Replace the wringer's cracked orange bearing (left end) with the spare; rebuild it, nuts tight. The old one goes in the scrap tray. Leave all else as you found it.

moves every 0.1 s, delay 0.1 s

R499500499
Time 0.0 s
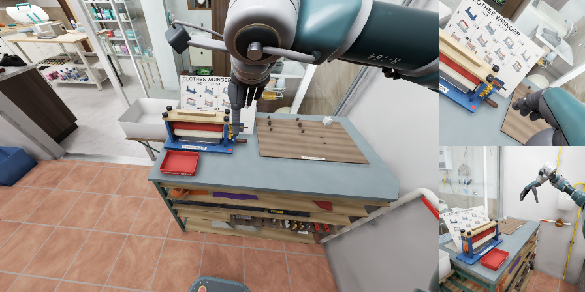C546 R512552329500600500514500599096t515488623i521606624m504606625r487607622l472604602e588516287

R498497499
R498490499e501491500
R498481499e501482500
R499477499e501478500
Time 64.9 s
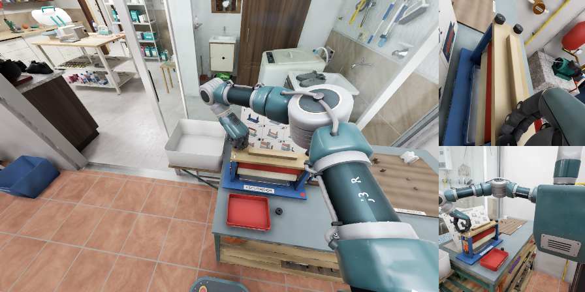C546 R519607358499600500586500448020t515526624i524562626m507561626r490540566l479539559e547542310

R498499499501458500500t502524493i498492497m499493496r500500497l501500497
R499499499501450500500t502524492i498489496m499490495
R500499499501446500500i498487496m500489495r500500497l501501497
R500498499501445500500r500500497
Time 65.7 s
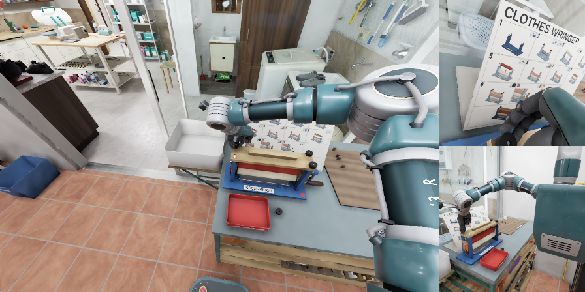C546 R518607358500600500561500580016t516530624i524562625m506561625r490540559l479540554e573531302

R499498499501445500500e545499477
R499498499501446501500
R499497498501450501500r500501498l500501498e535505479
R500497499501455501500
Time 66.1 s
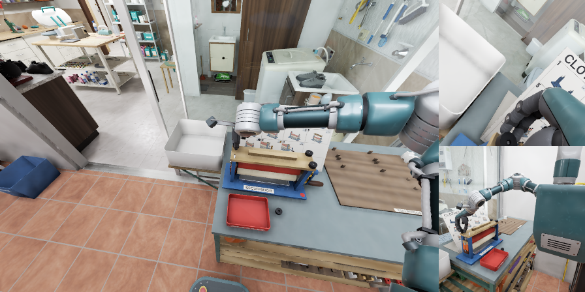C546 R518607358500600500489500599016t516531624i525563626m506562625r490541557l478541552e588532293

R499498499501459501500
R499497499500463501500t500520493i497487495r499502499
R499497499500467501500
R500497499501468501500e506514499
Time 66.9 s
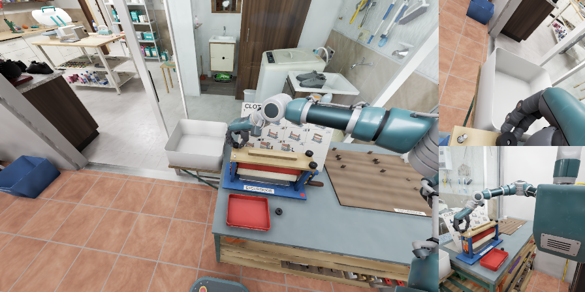C546 R518608358500600500409500541016t515531624i524563625m506562625r490543556l478542551e595546291

R500497499500452500500
R499497499500447500500
R499498499499445501500e455515529
R499498499499445500500
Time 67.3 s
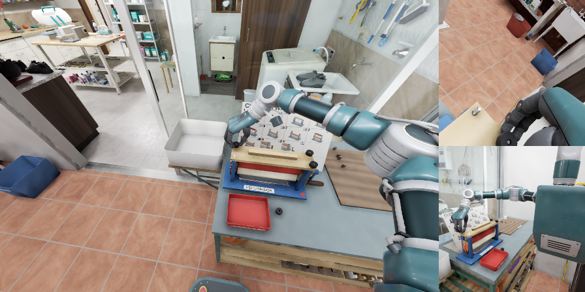C546 R518607358500600501405501470016t515532624i524563625m506563625r490543556l478542551e583554300

R499498498499445500500
R500499498499445500500e437500523
R500499498499445500500t500517495i498487496
R500498498500449499500t500512496i498490497m500490496
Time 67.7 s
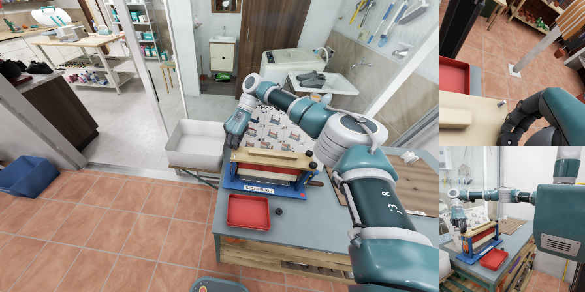C546 R518607358499600500454500411016t514531624i524563625m506563625r490543556l478542551e560554309

R499499497501454499500t501515495i498489496m500489495
R499499498501456499500t501514496i498491497m500491496
R500499498501453499500e463469502
R500499498501453499500
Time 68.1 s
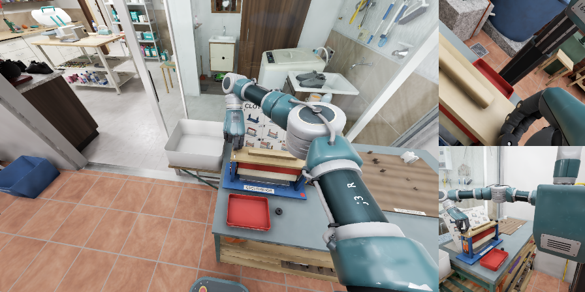C546 R518607358500600500518501402017t514530624i524562625m506562625r490543556l478542551e545547311

R500499497500469500500t502518495i498491497m500491496
Rt502519494i498490497
Rt501516495i499492497m500493497
Rt502518494i499491497m499492496
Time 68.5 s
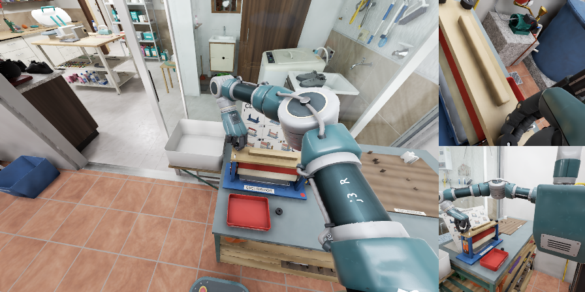C546 R518607358499600500544500410017t514529624i524561625m507561625r490543556l478542551e543544310

R500499498500502500500t501514496i499493498m500494497
R500499499500507500500t500504499i499498499m500498499
R500499499500514500500t500499500i499501500m500501500
R499499499500524500500t501498500i499502500m500501500e499508501
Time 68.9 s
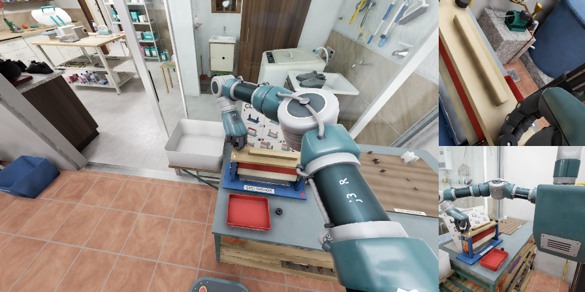C546 R519607358500600500535500406019t513528624i524562625m506562625r490543556l478542551e543545311

R499499499500533500500t501498500i500502500m500501500
R499500499499544500500t501498500i500502500m500502500
R500500498499551500500t500497500i500503500m500503499e535514498
R501499498499555500500m500503499
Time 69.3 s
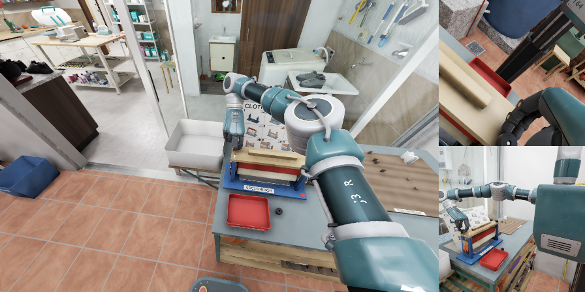C546 R518607358500600500478500402025t514526624i524565625m506566625r490543556l478542551e551549310

R501499498500556500500e558501487
R499498498500556501500t501500500i500501500m500502500r500499502l500499501
R498498498500556501500i500501500m500501501e557492479
R498498499500556501500i500501500
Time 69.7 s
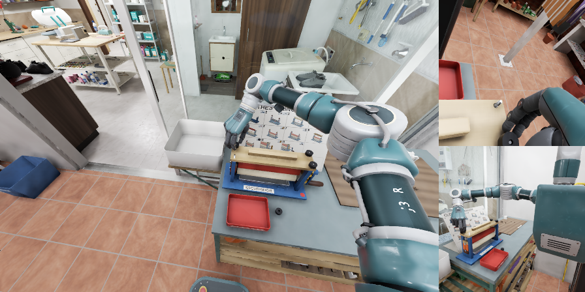C546 R518607358501600500415500447028t514524624i524567625m506568625r490542557l478541551e574547304

R498498499500556501500i500501500r500500502l501499505e546483474
R498498499500556501500
R498499498501554500500r501497504e525466476
R498499498501549500500r500497504
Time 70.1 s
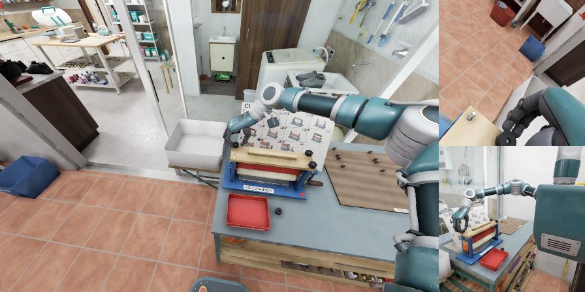C546 R518607358501600499403501524029t515525624i524568625m506568625r490542560l478540556e589537294

R497499498501545500500r500498504l500500502e490446488
R497500498500537501500
R498500498500527501500r500500502l500500502
R499500498500519500500r500500502
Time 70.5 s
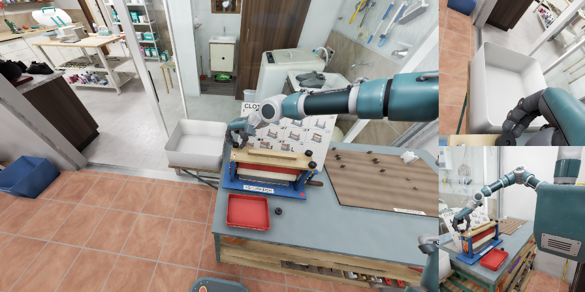C546 R518607358499600500428500570029t515525624i524568625m506568625r490539564l478540558e583517290

R500500499500516499500e469469499
R499499499500516499500r500501501l501500501e477480499
R498500498500516500500r500501501e488491500
R499500498500516500500e494496500
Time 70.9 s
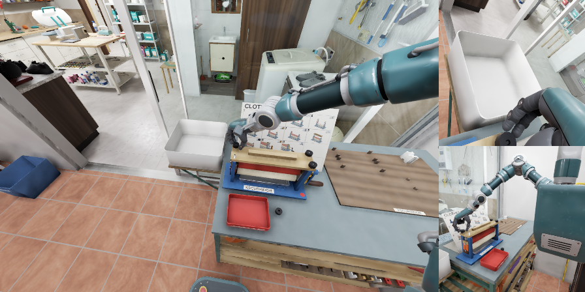C546 R518607358500600500446500584029t515525624i524568625m506568625r490540565l479540559e573507289

R499500498499519500500l500499501e496499502
R498500498499524500500e503507503
R498500499500528500500e510516506
R499500500501529500500e511521509
